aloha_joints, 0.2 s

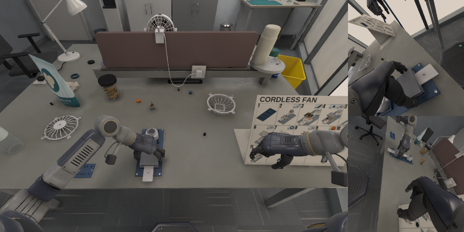R joints 92 46 -62 115 85 -104 -47, 334 -301 152, 0 0 -100, 50 87 0, 34, tips 15 13 124, 15 81 125, 6 43 74, -10 40 66, -22 39 60. L joints 56 45 -82 97 75 -79 -56, 405 105 32, 1 0 -100, 0 100 0, 85, tips 15 4 124, 24 -96 126, 6 -97 125, -10 -42 61, -22 -40 55. Torso joints 516. Base. Head 0 48. Camera 111 -1 625, 67 0 -74, 0 -100 0
[0.977, 0.779, -1.439, 1.700, 1.316, -1.374, -0.984, 0.89, 0.015, 0.004, 0.124, 0.024, -0.096, 0.126, 0.006, -0.097, 0.125, -0.010, -0.042, 0.061, -0.022, -0.040, 0.055, 1.602, 0.796, -1.084, 2.009, 1.491, -1.821, -0.814, 0.36, 0.015, 0.013, 0.124, 0.015, 0.081, 0.125, 0.006, 0.043, 0.074, -0.010, 0.040, 0.066, -0.022, 0.039, 0.060, 0.516, 0.000, 0.000, 0.000, -0.001, 0.836]

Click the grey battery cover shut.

[0.963, 0.793, -1.422, 1.702, 1.330, -1.387, -0.967, 0.88, 0.015, 0.003, 0.124, 0.024, -0.096, 0.126, 0.006, -0.096, 0.125, -0.010, -0.041, 0.065, -0.021, -0.039, 0.058, 1.602, 0.796, -1.084, 2.009, 1.491, -1.821, -0.814, 0.35, 0.015, 0.012, 0.124, 0.015, 0.081, 0.125, 0.006, 0.044, 0.074, -0.010, 0.040, 0.066, -0.022, 0.039, 0.060, 0.516, 0.000, 0.000, 0.000, -0.003, 0.836]
